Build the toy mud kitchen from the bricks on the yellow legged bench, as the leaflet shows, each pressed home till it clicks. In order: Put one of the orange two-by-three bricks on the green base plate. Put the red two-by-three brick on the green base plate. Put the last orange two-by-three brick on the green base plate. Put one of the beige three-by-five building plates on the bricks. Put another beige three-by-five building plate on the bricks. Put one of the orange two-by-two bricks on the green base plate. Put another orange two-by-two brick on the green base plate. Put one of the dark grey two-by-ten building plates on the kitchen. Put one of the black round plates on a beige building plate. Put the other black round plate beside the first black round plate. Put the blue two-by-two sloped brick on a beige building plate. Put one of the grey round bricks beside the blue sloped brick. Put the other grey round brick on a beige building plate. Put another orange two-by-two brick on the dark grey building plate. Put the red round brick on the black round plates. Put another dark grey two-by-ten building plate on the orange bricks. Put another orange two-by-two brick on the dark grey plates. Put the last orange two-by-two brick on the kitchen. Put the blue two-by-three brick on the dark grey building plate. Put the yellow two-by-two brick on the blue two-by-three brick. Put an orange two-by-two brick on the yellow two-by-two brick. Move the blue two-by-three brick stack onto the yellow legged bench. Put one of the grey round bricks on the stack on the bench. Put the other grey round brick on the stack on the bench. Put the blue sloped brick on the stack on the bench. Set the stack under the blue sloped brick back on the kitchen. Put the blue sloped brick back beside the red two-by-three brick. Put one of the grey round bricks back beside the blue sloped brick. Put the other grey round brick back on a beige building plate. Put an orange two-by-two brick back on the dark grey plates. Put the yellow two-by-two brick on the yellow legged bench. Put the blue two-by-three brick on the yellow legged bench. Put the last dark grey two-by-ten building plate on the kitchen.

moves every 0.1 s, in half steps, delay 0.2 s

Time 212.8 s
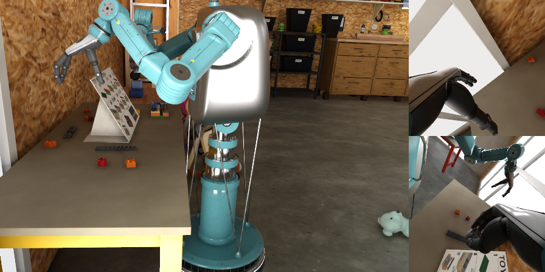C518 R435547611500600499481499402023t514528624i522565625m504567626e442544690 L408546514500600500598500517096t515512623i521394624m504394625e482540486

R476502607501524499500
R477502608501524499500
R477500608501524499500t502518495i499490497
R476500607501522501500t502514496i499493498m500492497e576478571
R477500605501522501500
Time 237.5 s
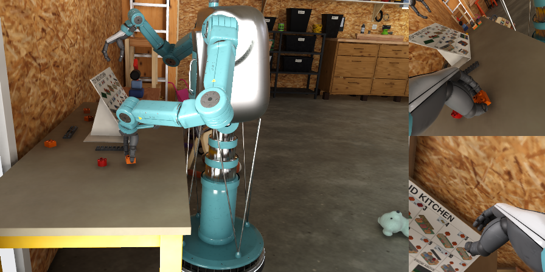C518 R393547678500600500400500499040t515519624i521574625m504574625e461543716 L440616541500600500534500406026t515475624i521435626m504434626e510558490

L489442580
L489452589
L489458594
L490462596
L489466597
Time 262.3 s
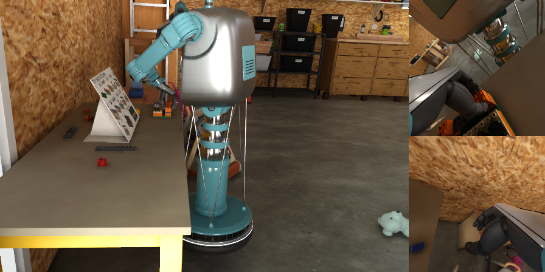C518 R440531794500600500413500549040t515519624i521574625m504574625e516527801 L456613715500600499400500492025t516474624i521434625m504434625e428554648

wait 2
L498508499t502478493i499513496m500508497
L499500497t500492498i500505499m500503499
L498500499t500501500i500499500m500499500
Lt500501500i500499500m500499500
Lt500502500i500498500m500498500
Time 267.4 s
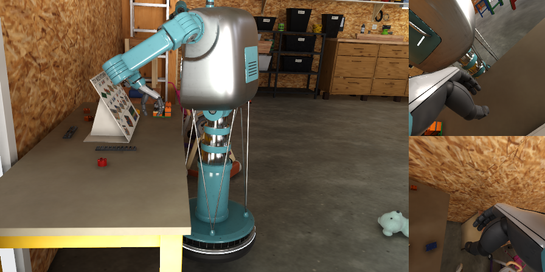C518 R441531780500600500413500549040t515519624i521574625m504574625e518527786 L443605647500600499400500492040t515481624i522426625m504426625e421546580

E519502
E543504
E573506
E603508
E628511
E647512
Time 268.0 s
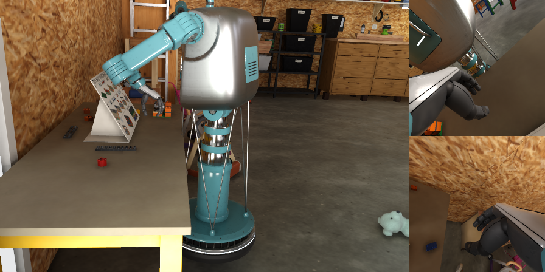C518 R441532780500600500413500549040t515519624i521574625m504574625e518527786 L443605647500600499400500492040t515481624i522426625m504426625e421546580

E659513
E663514
E659514
E648512
E629511
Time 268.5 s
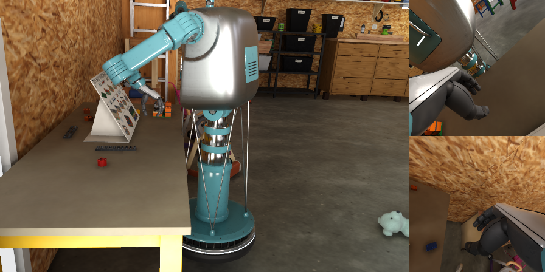C518 R441532780500600500413500549040t515519624i521574625m504574625e518527786 L443605647500600499400500492040t515481624i522426625m504426625e421546580

E604509
E574506
hold
hold
hold
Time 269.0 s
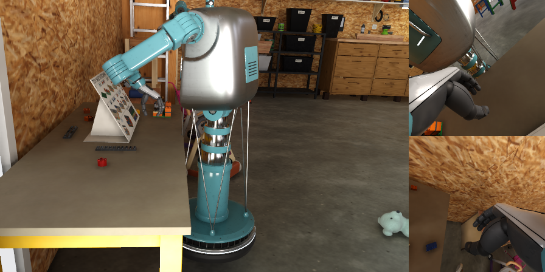C518 R441532780500600500413500549040t515519624i521574625m504574625e518527786 L443605647500600499400500492040t515481624i522426625m504426625e421546580

hold
hold
hold
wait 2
Le516520498
Le531540498
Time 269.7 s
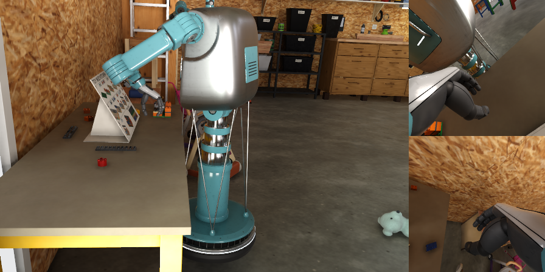C518 R441532780500600500413500549040t515519624i521574625m504574625e518527786 L443605647500600499400500492040t515481624i522426625m504426625e421546580

Le537548501
Le540548504
Le541548507
Le543546512
Le546546515
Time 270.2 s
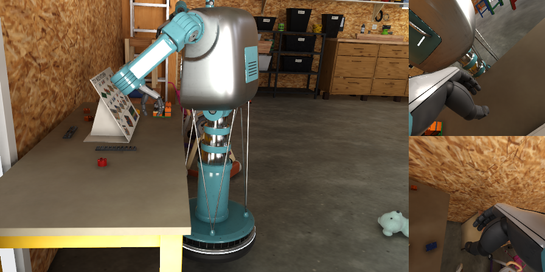C518 R441532780500600500413500549040t515519624i521574625m504574625e518527786 L443605647500600499400500492040t515481624i522426625m504426625e428555580

Le536532513
hold
hold
hold
L505490519500496500500e488498512
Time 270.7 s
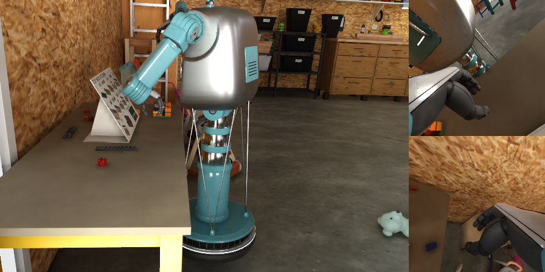C518 R441532780500600500413500549040t515519624i521574625m504574625e518527786 L443605647500600499400500492040t515481624i522426625m504426625e437564583

L508476543500492500500t500503500i500496500m500497500e474492526
L513464566500488500500t500504500m500496500e461484544
L514454583500484500500e466488564
L517448592500482500500
L518446595500482500500
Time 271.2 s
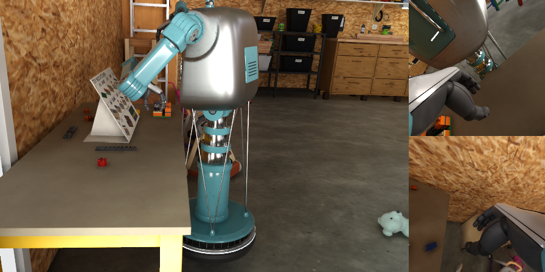C518 R441531780500600500413500549040t515519624i521574625m504574625e517527786 L445599657500600498401499485046t515484624i522423625m504423625e432563588

L516442594503482499500e498504591
L513438582503482499500e501498579
L496438529502480501500
L480446470500480500500
L470468424500482500500
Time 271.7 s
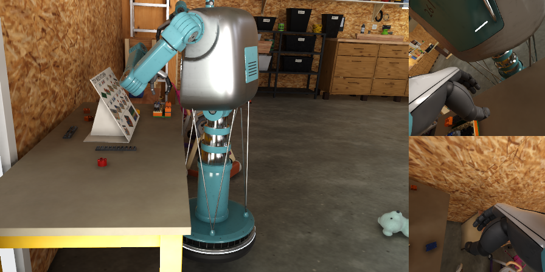C518 R441532780500600500413500549040t515519624i521574625m504574625e517527786 L449584680500600499405500469048t515485624i522422625m504422625e429562610

L469488401500482500500
L468498392500482500500
L468500392500482500500
L468502392500482500500
L468502392500482500500e537468379
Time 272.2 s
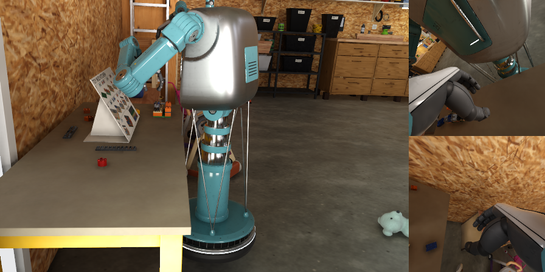C518 R441532780500600500413500549040t515519624i521574625m504574625e518527786 L441578658500600499412500453048t515485624i522422625m504422625e428559591

L468502392500482500500
L468502392498482499500
L468502392498482499500
L468502392498482499500
L469500395500482500500e555414419
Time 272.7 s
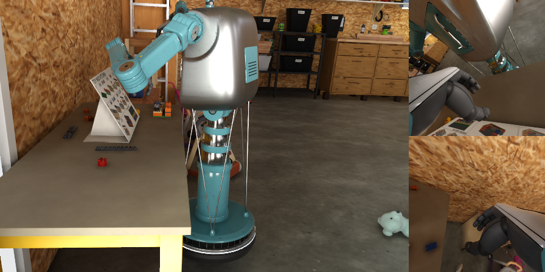C518 R441532780500600500413500549040t515519624i521574625m504574625e518527786 L432578629500600500421500438048t515485624i522422625m504422625e438549558

L469500401500484500500e560446443
L469500400500484500500e565486465
L469498395497482501500e566512478
L469494391497480501500
L470494389498480499500e548512490
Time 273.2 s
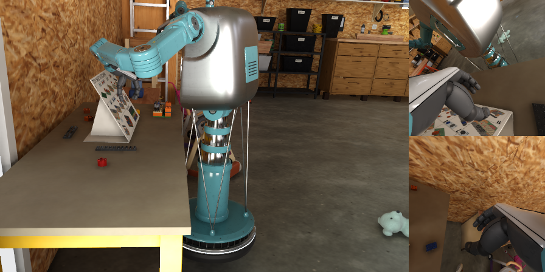C518 R441532780500600500413500549040t515519624i521574625m504574625e518527786 L424578602500600501432501427048t515485624i522422625m504422625e454532539

L471496390498482499500e536502492
L473502390496482498500e527500494
L479516393496480498500
L486534396498480499500
L493552401498480499500e520502498
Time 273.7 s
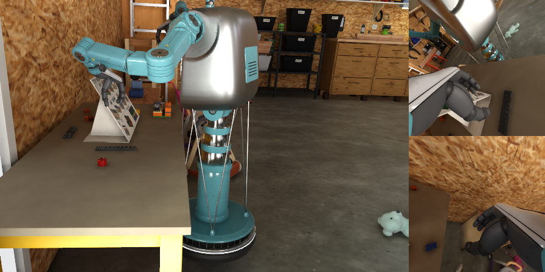C518 R441531780500600500413500549040t515519624i521574625m504574625e518527786 L416577573500600501445500416048t515485624i522422625m504422625e466535536

L499566406498482499500e513482490
L503576412498482499500e508484492
L505584422498480499500e500502500
L504590434498480499500
L505594448497482501500
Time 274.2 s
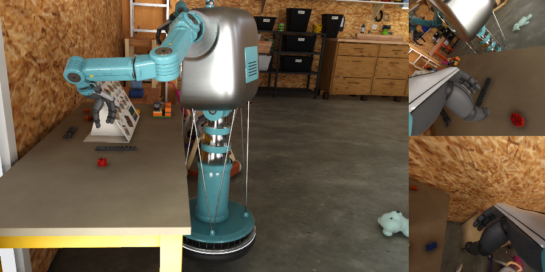C518 R441532780500600500413500549040t515519624i521574625m504574625e518527786 L414592549500600501461501408048t515485624i522422625m504422625e469533535

L504582467497488501500
L502564486498492499500
L502536496
hold
L500502500
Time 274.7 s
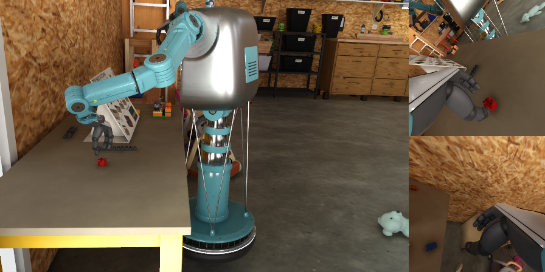C518 R441532780500600500413500549040t515519624i521574625m504574625e518527786 L415612539500600501472501404048t515485624i522422625m504422625e466539538

hold
hold
L503512499
L503522499
L501532498
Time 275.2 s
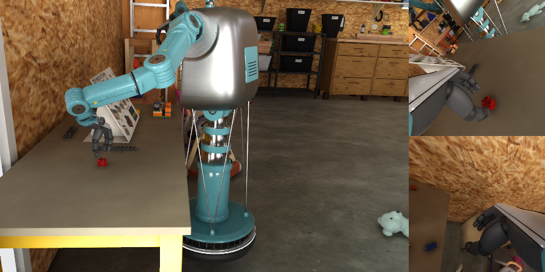C518 R441532780500600500413500549040t515519624i521574625m504574625e517527786 L415612539500600500472500404048t515485624i522422625m504422625e465540539

L498534499t500497500i500502500m500503500
L500528500t500491500i500508500m500508500
L500520500t500488500i500511500m500512500
Lt500489500i500511500m500512500
L500504500t500490500i500510500m500507500
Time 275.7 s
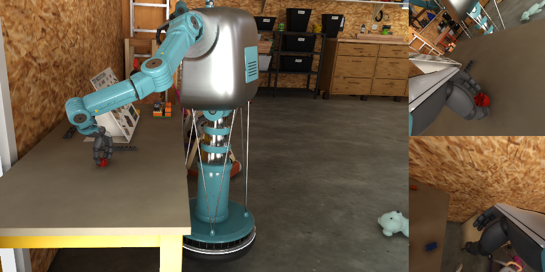C518 R441532780500600500413500549040t515519624i521574625m504574625e517527786 L415620539500600500472500404038t515480624i522427625m504427625e463543541

Lt500503500i500504500m500499500
Lt501497499i499502499m500502499
Lt501487496i499506497m500506497
L500498500t502482495i499508497
L500480500t501484496
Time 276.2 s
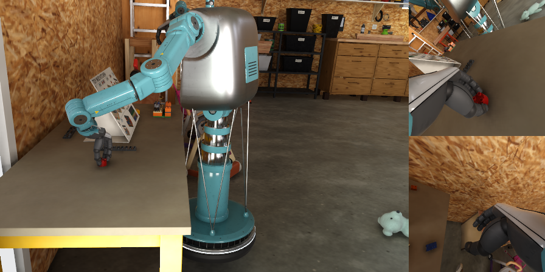C518 R441532780500600500413500549040t515519624i521574625m504574625e518527786 L415621539500600500472500404027t515475624i521435625m504433625e462544542

L499458502m501506498
L491436516i500509498
L479422533e516464479
L467424551t501484496
L459436569t501481495i499511497m500507498
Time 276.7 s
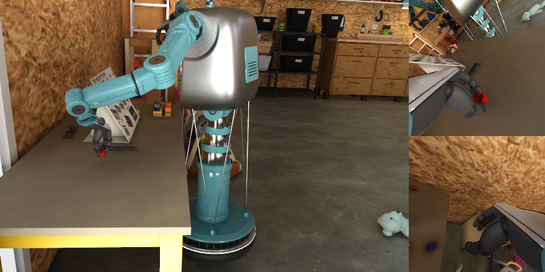C518 R441532780500600500413500549040t515519624i521574625m504574625e517527786 L414611541500600500472500404024t515474624i521435625m504434625e465541539

L456446581t501479494i499512496m500508498
L462456588t501478493i499513496m500509497
L487466595
L515474596t502479493
L546484590e540512498
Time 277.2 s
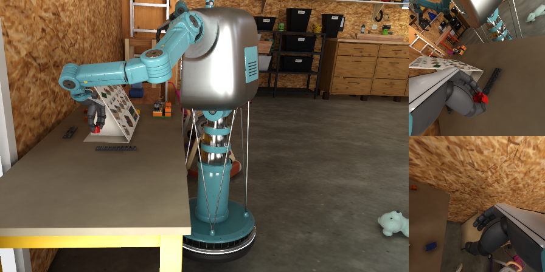C518 R441532780500600500413500549040t515519624i521574625m504574625e517527786 L404596561500600499472499404024t515473624i522435625m504433625e463536537

L565492581
L576500570
L577504559
L564504543
L545504528t501486496i499509497m501507497
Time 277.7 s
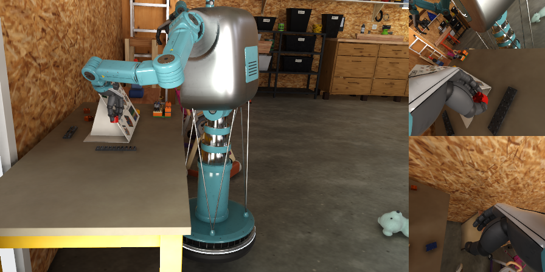C518 R441532780500600500413500549040t515519624i521574625m504574625e518527786 L419593582500600499472499404024t515473624i522435625m504433625e473539537

L524504515m501507498
hold
Li499508498
hold
B500499501
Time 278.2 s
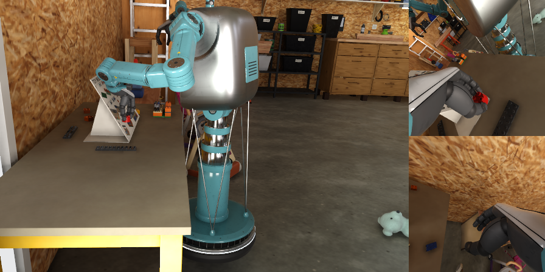C518 R441532780500600500413500549040t515519624i521574625m504574625e518527786 L427594588500600500472500404024t515473624i521435625m504433625e481542538

B503492507
B508480517
B514467529
B520456539
B523449545
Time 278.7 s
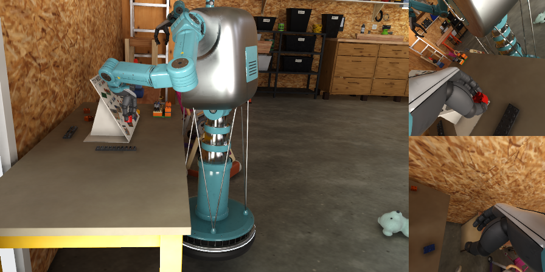C518 R437531782500600501411500546040t515519624i521574625m504574625e515527790 L429594590500600500475500403024t515473624i521435625m504433626e484542541

B524447547
B523449546
B520454541
B516464533
B510476522
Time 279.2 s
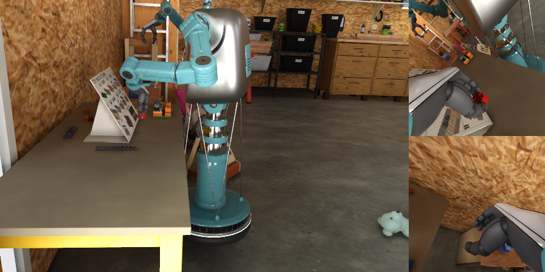C518 R415532797500600500405500531040t515519624i521574625m504574625e491527816 L440593606500600500492500400024t515473624i521435625m504433626e502542566

B504490510
hold
hold
hold
hold
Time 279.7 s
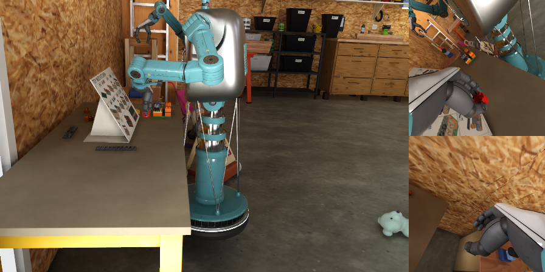C518 R408531800500600500403500525040t515519624i521574625m504574625e480527826 L443594611500600500498500400024t515473624i521435625m504433626e508542577

hold
hold
hold
R499510502e496512499 L500510500e501516506
R497528500e493532499 L500526500e501540511
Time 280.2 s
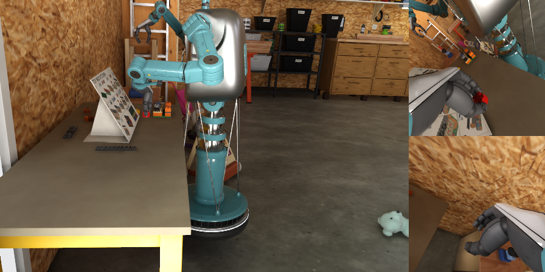C518 R408532800500600500403500525040t515519624i521574625m504574625e480527826 L443594611500600500497500400024t515473624i521435625m504433626e508542577

R498546499e490550500 L500542500e499556514
R498552499e492556501 L499550502e499560514
R500552500e493556502 L500552500e499558514
R500548500e492552504 L500548500500500500500e500554513
R502536501e488546503 L500536500e500548510
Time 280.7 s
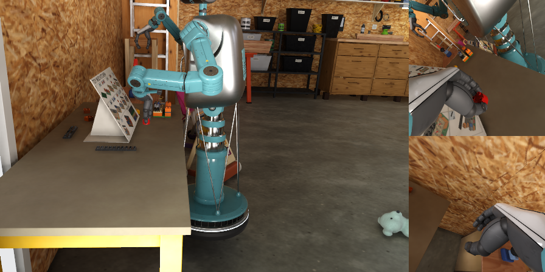C518 R407541800500600500403500525040t515519624i521574625m504574625e479536826 L443603611500600500497500400024t515473624i521435625m504433626e508552579

R502516501e489528501 L500520500e501532506
R503502500 Le502514504
hold
hold
hold
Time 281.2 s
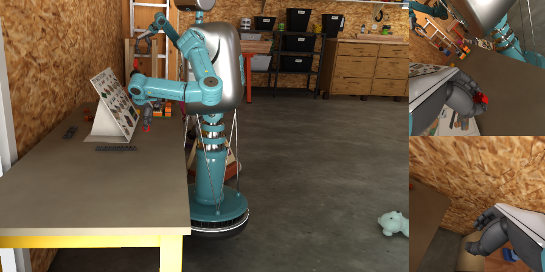C518 R408547800500600500403500525040t515519624i521574625m504574625e477546827 L443609611500600500497500400024t515473624i521435625m504433626e509562582

L498500503t500486496i500509497
L499492517500508500500
L499486537500518500500
L496480563500528500500
L496478583502534501500
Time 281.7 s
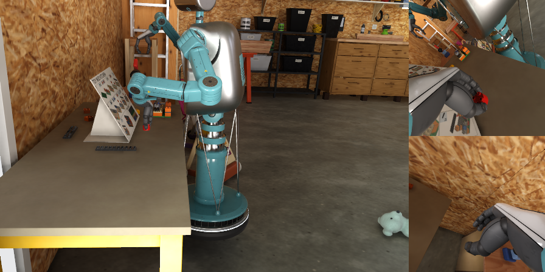C518 R408547800500600500403500525040t515519624i521574625m504574625e477546827 L443608613500600500494500400024t515474624i522435625m504433626e508562581

L494478597502540501500t501484496m500508497
L495482603502542501500t501482495i499510497
L495488600502542501500t501480494i499512496m500509496
L497492594503540500500t502478493e394518515
L496494596503540500500t502478494e399550545
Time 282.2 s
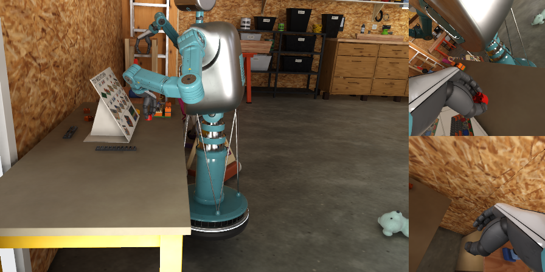C518 R408547800500600500403500525040t515519624i521574625m504574625e477546827 L442603637499600500461500408024t515474624i521435625m504434625e490560577

L495496600503540500500e403570571
L495498603502542501500e405572591
L497498604502542501500e403552594
L495498606503542500500e397524589
L494500605503542500500e399508593
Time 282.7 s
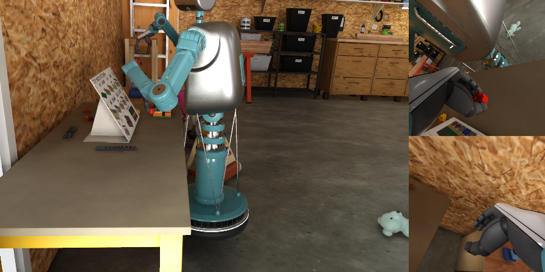C518 R408547800500600500403500525040t515519624i521574625m504574625e477546827 L441602663499600501429500429024t515473624i521436625m504434625e463572590

L495500603503542500500e405496598
L497500604502542501500e411484603
L497498604502542501500e417474608
L495500603503544500500e434474616
L495504600503542500500e448468614
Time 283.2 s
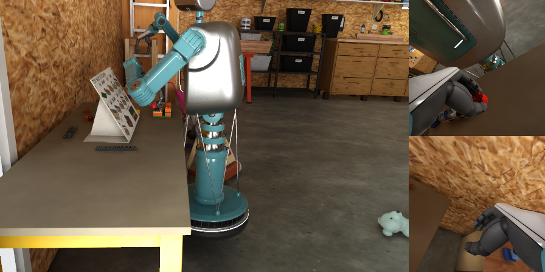C518 R408547800500600500403500525040t515519624i521574625m504574625e477546827 L440602690500600501408500461023t515473624i522436624m503433625e437574616

L497508594503538500500e459462610
L496516566502528501500e471466576
L498524532502514501500e487482536
L498522509502504501500
L500512503t501480494i499511497
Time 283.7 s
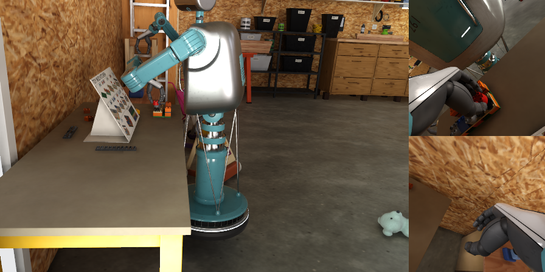C518 R408548800500600500403500525040t515519624i521574625m504574625e477546827 L439605713501600502400501493023t515473624i522436624m503433625e423565644

R500500500 L502506501t501486496i499507498m501508497
L500504500
L500502500500502500500m501507498
hold
L500500500
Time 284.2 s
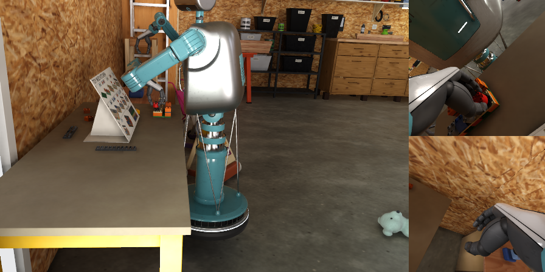C518 R408547800500600500403500525040t515519624i521574625m504574625e477546827 L439608713501600503400501494024t515473624i521436625m504433625e423565646

hold
hold
L501502498
L502506497500502500500
L504508498502504501500
L504508498
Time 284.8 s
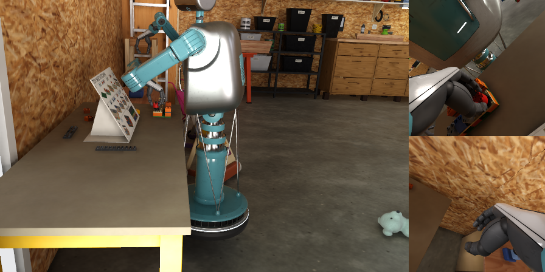C518 R408547800500600500403500525040t515519624i521574625m504574625e477546827 L439608713501600502400501495024t515473624i521436625m504433625e424565646

L501504498500502500500
L501502498
hold
hold
hold
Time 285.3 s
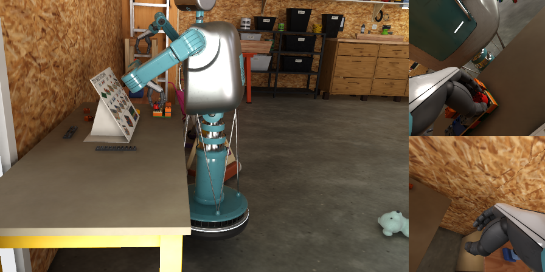C518 R408547800500600500403500525040t515519624i521574625m504574625e477546827 L439609713500600503400500497024t515473624i521436625m504433625e424566645

L500502500
L500504500
L500506500
L500506500
L500506500
hold
L500504500
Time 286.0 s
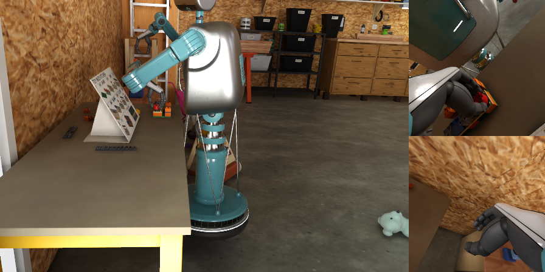C518 R408547800500600500403500525040t515519624i521574625m504574625e477546827 L439610713500600503400501497024t515473624i521436625m504433625e424566645

Lt501483496i500509498m500509497
Lt502481494i500510497
Lt502479493i499511496m501510496
Lt502476492i499513496m501511496
L500510500t503474490i498514495m501512495
L500516500t503473490
L500520500
L500522500i499515495
L500520500
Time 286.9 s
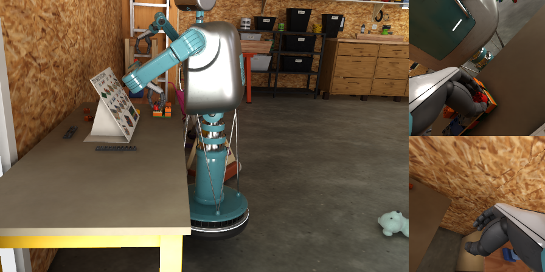C518 R408547800500600500403500525040t515519624i521574625m504574625e477546827 L439611713500600503400500497023t515473624i521436624m503434625e424567645

Li499516495m501510497
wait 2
L500510500t501486497i499508498m501505499
L500502500t500499500i500500499m500501500
Lt500501500i500499500m500499500
Lt500501500i500498500m500499500
